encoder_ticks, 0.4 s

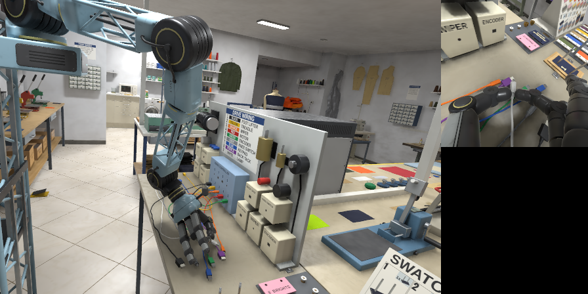R joints 48 94 19 109 13 -75 61, 560 -319 60, 49 -59 -64, -67 -73 15, 4, tips 0 -18 160, 30 106 171, 0 10 160, -30 106 171. Torso joints 950. Base. Camera 230 -982 565, 43 87 -24, 90 -41 11
2590,3117,2267,3285,2200,1191,2739,4,0,-18,160,30,106,171,0,10,160,-30,106,171,950,0,0,2048

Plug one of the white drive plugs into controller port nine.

2588,3114,2265,3289,2194,1188,2738,0,0,3,145,30,97,175,0,-18,139,-30,99,175,950,0,0,2048
